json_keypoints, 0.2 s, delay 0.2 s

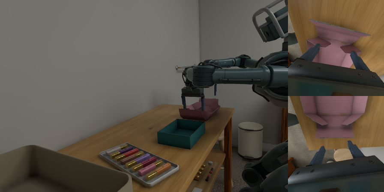R 438 -252 889, 1 1 -100, 99 13 1, 72. L 463 49 856, -2 -18 -98, 100 -8 0, 99. Base. Camera 151 1135 1113, 50 -85 -15, -86 -50 -7
{"right": {"points": [436.8, -252.7, 1008.8, 391.9, -258.0, 888.4, 483.5, -245.8, 889.2]}, "left": {"points": [464.6, 70.0, 974.0, 522.2, 43.9, 855.7, 403.2, 53.9, 855.9]}, "base": [0.0, 0.0, 0.000]}

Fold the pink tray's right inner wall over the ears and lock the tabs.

{"right": {"points": [439.0, -242.0, 963.3, 393.7, -237.6, 843.0, 485.8, -245.6, 843.5]}, "left": {"points": [465.0, 69.9, 968.2, 521.9, 44.4, 849.5, 402.6, 54.4, 850.6]}, "base": [0.0, 0.1, 0.000]}
